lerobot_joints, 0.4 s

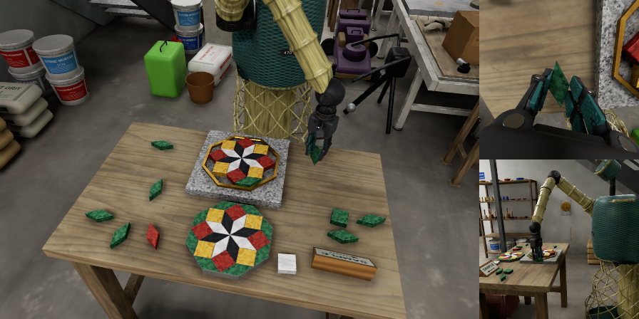R joints 134 2 33 111 137 37 100, 640 41 99, -1 0 -100, -64 -77 0, 34. Torso joints 634. Base. Camera 1458 -282 852, -72 5 -69, 6 100 1
{"j1.pos": 133.6, "j2.pos": 1.6, "j3.pos": 33.2, "j4.pos": 110.7, "j5.pos": 137.1, "j6.pos": 36.9, "j7.pos": 99.8, "grip.pos": 30, "t1.pos": 634.2, "forward.pos": 0.0, "left.pos": 0.0, "turn_left.pos": 0.0}

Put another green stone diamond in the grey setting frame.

{"j1.pos": 135.2, "j2.pos": 7.8, "j3.pos": 26.6, "j4.pos": 112.0, "j5.pos": 137.9, "j6.pos": 36.4, "j7.pos": 103.2, "grip.pos": 22, "t1.pos": 635.2, "forward.pos": 0.0, "left.pos": 0.0, "turn_left.pos": 0.0}
